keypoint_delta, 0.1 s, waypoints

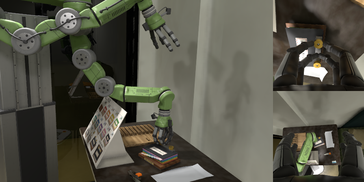R 134 -1 1058, 51 83 21, 31 5 -95, 126, tips 18 -74 147, 18 74 147, -18 74 147, -18 -74 147. L 151 502 1144, 0 100 0, 78 0 63, 19, tips 18 17 146, 18 -18 147, -18 -5 142, -18 6 142. Base. Camera 578, 0 20 98, 100 -2 0

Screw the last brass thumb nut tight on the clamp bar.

R500499500t500500500i500500500m500500500r500500500 L491500496493500477504500524t500483493i500525489m500511494r500490494 B500499500
